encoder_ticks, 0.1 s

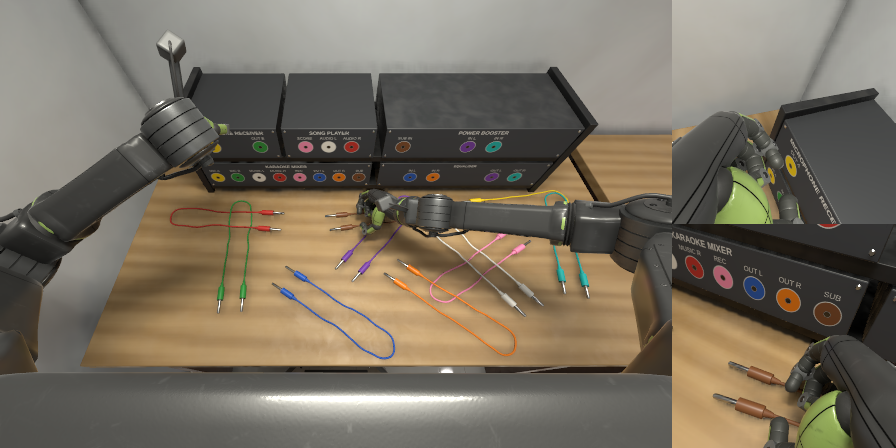R joints 63 41 -102 97 -155 23 -85, 477 -59 29, -9 51 -86, 99 17 0, 14, tips 17 27 106, 17 68 108, 6 43 74, -10 40 66, -22 39 60. L joints 51 44 -50 124 -164 109 -33, 529 241 272, 71 -24 -66, -17 -97 17, 14, tips 17 -26 106, 18 -67 108, 6 -43 75, -10 -40 66, -21 -39 60. Torso joints 446. Base. Head 0 58. Camera 92 0 640, 52 0 -85, 0 -100 0
2764,2518,882,3150,286,2313,1083,14,17,27,106,17,68,108,6,43,74,-10,40,66,-22,39,60,2623,2547,1475,3457,186,3289,1668,14,17,-26,106,18,-67,108,6,-43,75,-10,-40,66,-21,-39,60,446,0,0,2048,2049,2711

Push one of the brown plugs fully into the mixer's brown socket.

2755,2510,890,3148,277,2322,1089,13,18,27,106,17,67,108,6,43,75,-10,40,67,-21,39,60,2623,2547,1475,3456,186,3288,1667,15,17,-26,106,17,-67,108,6,-43,75,-9,-40,66,-21,-39,60,446,0,0,2048,2049,2711
